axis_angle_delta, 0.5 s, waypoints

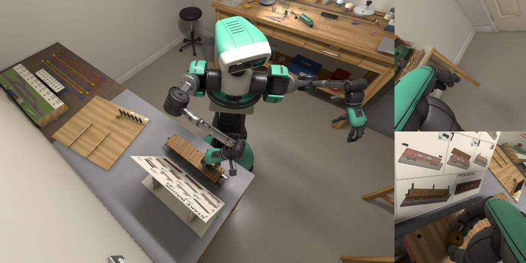R 480 -80 936, 0 -6 -100, 5 -100 6, 22, tips 15 29 124, 24 66 125, 6 65 125, -10 43 56, -22 42 51. L 240 539 1029, 0 0 -100, -90 -43 1, 96, tips 15 12 123, 21 -106 124, 4 -106 125, -13 -107 122, -28 -104 102. Base. Camera 844 -39 1826, -53 -13 -84, -16 99 -5

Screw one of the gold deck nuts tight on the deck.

right position: -0.1 0.0 0.0; rotation: 0.00 0.00 1.00 56.1; gripper: 2.6; thumb: 0.1 -0.1 0.0; index: 0.0 0.2 0.0; middle: 0.0 0.2 0.0; ring: 0.0 -0.1 0.0; little: 0.1 -0.1 0.1
left position: 0.0 0.0 0.0; rotation: -0.24 0.29 -0.93 0.5
base: 0.0 0.1 0.0
